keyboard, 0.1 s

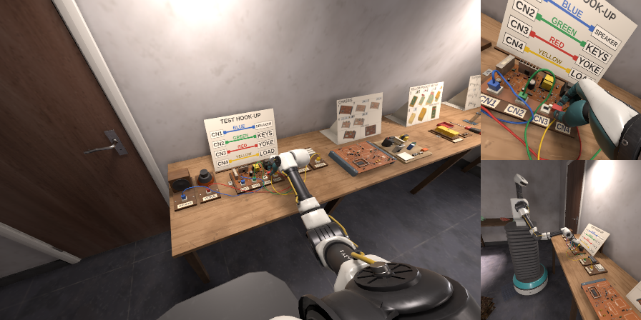R 160 623 575, -18 98 -1, -25 -3 97, 0, tips 15 37 125, 16 59 126, 7 45 63, -10 42 56, -22 42 51. Base. Head -20 42. Camera 694, 0 68 73, 100 0 0

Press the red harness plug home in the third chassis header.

> i1 l3
